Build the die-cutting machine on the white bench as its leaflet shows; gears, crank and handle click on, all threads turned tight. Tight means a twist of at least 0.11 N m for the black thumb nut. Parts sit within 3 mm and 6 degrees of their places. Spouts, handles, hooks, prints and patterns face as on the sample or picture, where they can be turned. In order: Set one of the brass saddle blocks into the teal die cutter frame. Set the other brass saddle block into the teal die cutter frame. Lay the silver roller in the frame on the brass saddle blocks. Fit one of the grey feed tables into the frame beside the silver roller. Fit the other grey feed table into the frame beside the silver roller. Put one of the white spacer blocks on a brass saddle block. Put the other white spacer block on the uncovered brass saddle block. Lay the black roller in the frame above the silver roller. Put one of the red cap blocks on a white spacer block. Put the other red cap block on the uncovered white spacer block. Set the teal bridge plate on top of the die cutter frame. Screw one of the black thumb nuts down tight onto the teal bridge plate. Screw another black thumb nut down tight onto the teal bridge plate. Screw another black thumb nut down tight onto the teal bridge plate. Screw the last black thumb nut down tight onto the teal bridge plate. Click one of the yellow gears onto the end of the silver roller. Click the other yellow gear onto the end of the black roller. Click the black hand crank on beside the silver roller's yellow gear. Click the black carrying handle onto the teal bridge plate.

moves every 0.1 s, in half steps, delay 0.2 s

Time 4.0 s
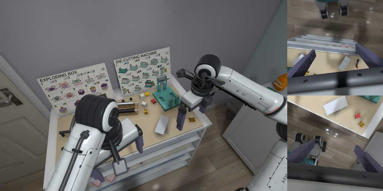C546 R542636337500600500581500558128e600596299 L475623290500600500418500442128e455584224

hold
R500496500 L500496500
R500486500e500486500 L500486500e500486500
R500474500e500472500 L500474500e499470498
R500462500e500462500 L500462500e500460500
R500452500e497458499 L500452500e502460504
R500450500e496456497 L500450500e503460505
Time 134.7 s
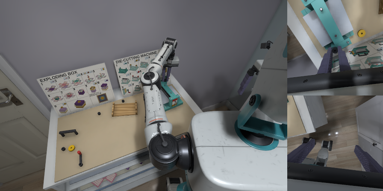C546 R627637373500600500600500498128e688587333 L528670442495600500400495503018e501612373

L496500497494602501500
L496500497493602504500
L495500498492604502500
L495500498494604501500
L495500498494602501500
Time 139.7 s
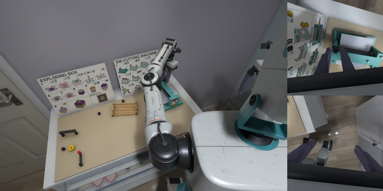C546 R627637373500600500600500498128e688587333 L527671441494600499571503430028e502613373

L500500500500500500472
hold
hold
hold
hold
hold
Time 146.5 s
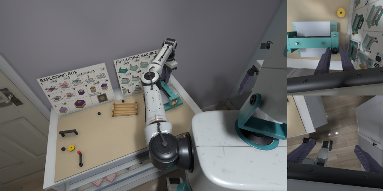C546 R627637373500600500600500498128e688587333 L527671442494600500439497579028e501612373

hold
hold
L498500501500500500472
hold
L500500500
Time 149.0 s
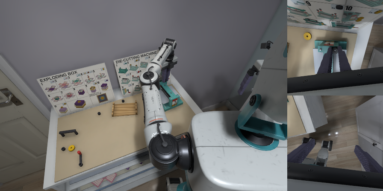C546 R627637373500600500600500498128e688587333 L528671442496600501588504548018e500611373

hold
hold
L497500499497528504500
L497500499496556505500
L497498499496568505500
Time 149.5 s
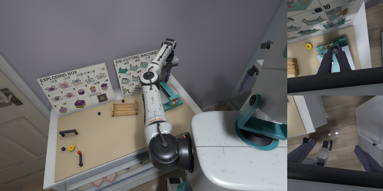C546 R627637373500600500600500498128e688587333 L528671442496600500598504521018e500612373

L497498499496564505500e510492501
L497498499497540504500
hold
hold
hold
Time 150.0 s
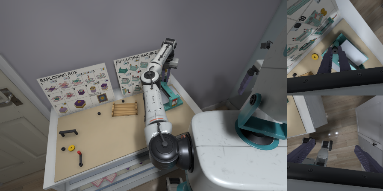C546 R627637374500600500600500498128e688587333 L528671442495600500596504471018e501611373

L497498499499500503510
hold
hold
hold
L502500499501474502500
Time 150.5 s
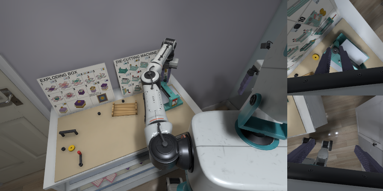C546 R627637373500600500600500498128e688587333 L527671442495600499595505470028e501611373

L502500499504430500500
L502502499507402501500
L500502500507392501500
L500500500504390500500e504496498
L500500500504390500500
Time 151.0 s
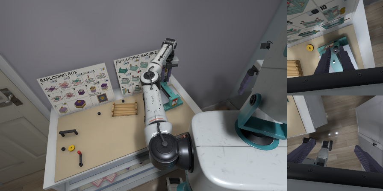C546 R627637373500600500600500498128e688587333 L527671442494600500597506524028e501611373

L500498500507390501500
L500500500507390501500
L500500500504416500500
L500500500503460501500
L502500499500490500500
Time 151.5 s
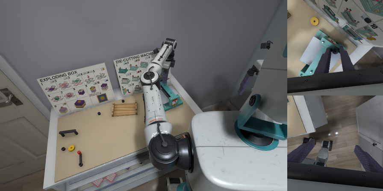C546 R627637373500600500600500498128e688587333 L527671442494600500530502595028e501612373

hold
L500500500500500500472
hold
hold
hold
hold
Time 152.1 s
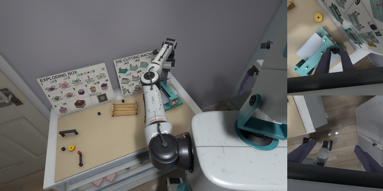C546 R627637373500600500600500498128e688587333 L527671442494600500520501598028e501612373

hold
L500500500498524501500
L500500500496568500500e503494501
L500500500493598499500
L499500498491606500500
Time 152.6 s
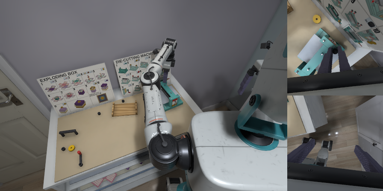C546 R627637373500600500600500498128e688587333 L527671442494600500534502594017e501612373

L499500498491606500500
L499500498492606502500
L498500496492584502500
L498500496495540503500
L498500496497510504500
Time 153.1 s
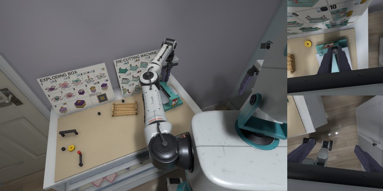C546 R627637373500600500600500498128e688587333 L527671442495600501597504524017e500612373

hold
hold
L498500496497524504500e508490502
L498500496495548503500
L498500496495556503500
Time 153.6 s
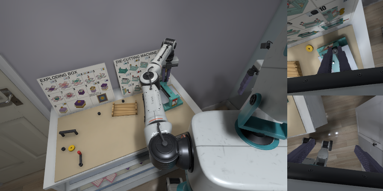C546 R627637374500600500600500498128e688587333 L528671442496600500599504512017e500612373

L498500496495554503500
L498500496497534504500
L496500497497512504500
hold
hold
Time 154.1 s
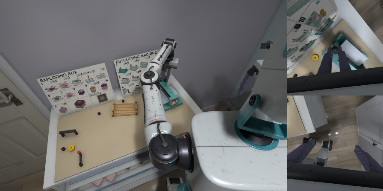C546 R627637374500600500600500498128e687587333 L528671442496600500595504470017e500611373

L496500497499498503511
hold
hold
hold
L502500499501492502500
L503500501503454501500
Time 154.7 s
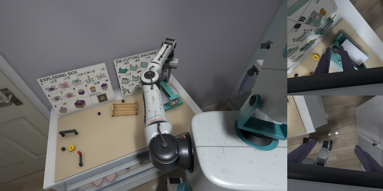C546 R627637373500600500600500498128e687587333 L527671442495600499595504470028e501611373

L500500500505412502500
L500500500505394502500
L500500500506390499500e498496501
L500500500506390499500
L498498501507390501500
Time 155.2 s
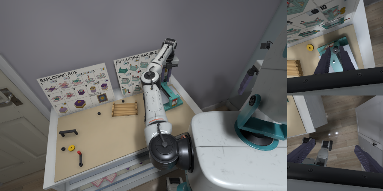C546 R627637373500600500600500498128e687587333 L527671442494600500597506525028e502611373

L502500499507390501500
L500500500505396502500
L500500500503434501500
hold
hold
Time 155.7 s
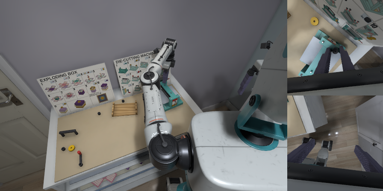C546 R627637373500600500600500498128e687587333 L527671442494600500529502596028e501612373

L500500500500500500472
hold
hold
hold
hold
hold
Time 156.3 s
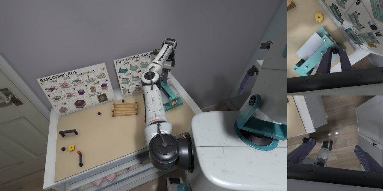C546 R627637373500600500600500498128e687587333 L527671442494600500519501598018e502612373

L500500500500508500500
L500500500497546499500
L500500500495586498500e497494499
L499500498493604499500
L499500498492606502500
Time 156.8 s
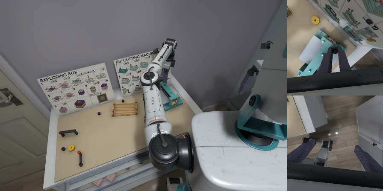C546 R627637373500600500600500498128e687587333 L527671442494600501542502591017e501612373

L499500498492606502500
L499500498492600502500
L499500498495564503500
hold
hold
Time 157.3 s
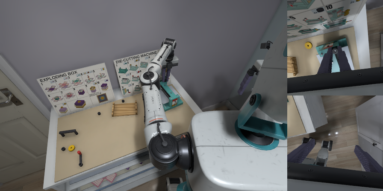C546 R627637373500600500600500498128e688587333 L528671442496600500598504519017e500611373

hold
L498500496497524504500
L498500496497550504500
L498500496495560503500
L496500497495556503500e509490500
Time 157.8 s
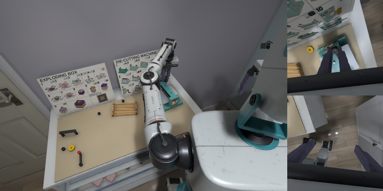C546 R627637374500600500600500498128e688587333 L528671442496600500600504503017e501612373

L496500497497534504500
hold
hold
L496500497499500503500
hold
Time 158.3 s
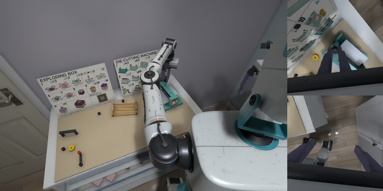C546 R627637374500600500600500498128e688587333 L528671442495600500595504470017e501610373

L496500497499500503511
hold
hold
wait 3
L503500501500492500500
L501500502503454501500
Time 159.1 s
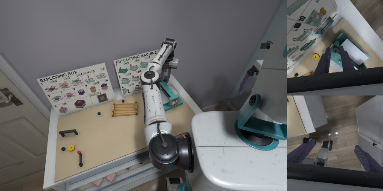C546 R627637373500600500600500498128e687587333 L527671441495600499595505470028e501610373

L500500500505412502500
L500500500507394501500
L500500500506392499500
L500500500506390499500
L500500500507390501500e498496501
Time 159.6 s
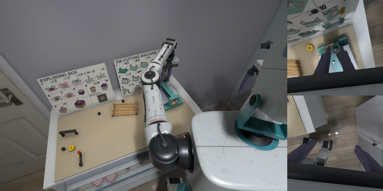C546 R627637373500600500600500498128e688587333 L527671442494600500597506524028e501611373

L500500500505390502500
L500500500504398500500
L502500499504436500500
hold
hold
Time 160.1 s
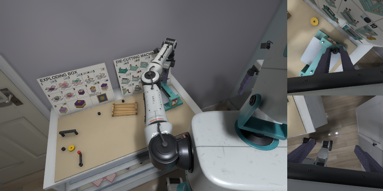C546 R627637373500600500600500498128e688587333 L527671442494600499530502595028e502611373

L500502500500500500472
hold
L498500501
hold
hold
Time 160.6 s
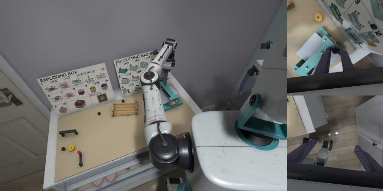C546 R627637373500600500600500498128e688587333 L527671442494600500520501598028e501612373

hold
L499498498498508501500
L499498498496546500500
L499498498494586501500
L499498498493604499500
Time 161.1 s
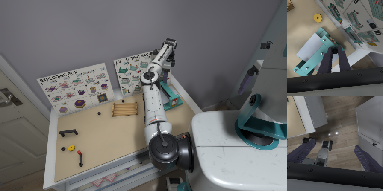C546 R627637373500600500600500498128e688587333 L527671442494600500527501596018e501612373

L499498498491606500500e510492501
L499498498492606502500
L499498498493600504500
L497498499495564503500
hold
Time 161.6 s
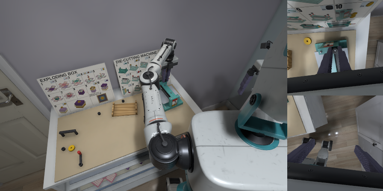C546 R627637373500600500600500498128e688587333 L528671442496600500595504532018e500611373

hold
hold
L497498499497524504500
L497498499497548504500
L497498499497556504500
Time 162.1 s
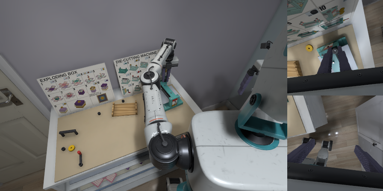C546 R627637373500600500600500498128e688587333 L528671442496600500599504511018e501611373

L497498499497552504500
L497498499497532504500
hold
hold
L497498499501500502510
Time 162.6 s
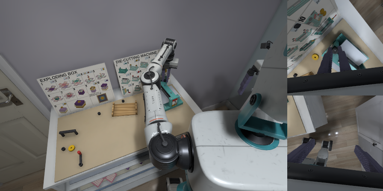C546 R627637373500600500600500498128e688587333 L528671442495600499596504471018e501611373

hold
hold
hold
L502500499501492502500
L502502499501454502500e506494499
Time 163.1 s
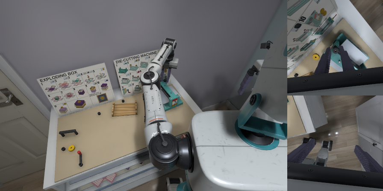C546 R627637373500600500600500498128e688587333 L527671442495600500596505471028e501611373

L502502499504412500500
L500500500506394499500
L500500500506390499500
L500500500505390502500
L500500500505390502500e504496500
